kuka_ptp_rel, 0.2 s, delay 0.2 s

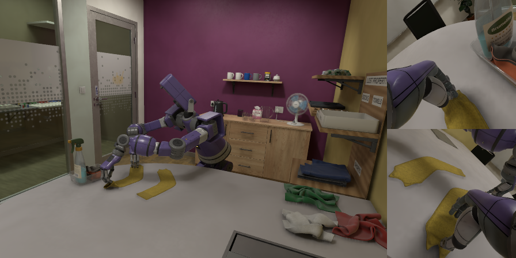R joints 92 48 -60 115 77 -63 -9, 487 -68 31, 1 4 -100, 38 93 4, 56, tips 15 11 124, 21 82 126, 4 83 125, -12 83 122. L joints 110 17 -66 63 40 -78 54, 721 98 47, -5 -2 -100, -97 -22 5, 0, tips 13 -52 119, 21 -48 123, 5 -58 126, -12 -49 122. Torso joints 269. Base. Camera 1090 1298 617, -60 -77 -22, -79 61 4

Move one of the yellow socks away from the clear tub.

R: PTP_REL {A1 -0.79, A2 -0.14, A3 -0.30, A4 -0.33, A5 -0.69, A6 0.67, A7 -0.36}
R: GRIP(56.9)
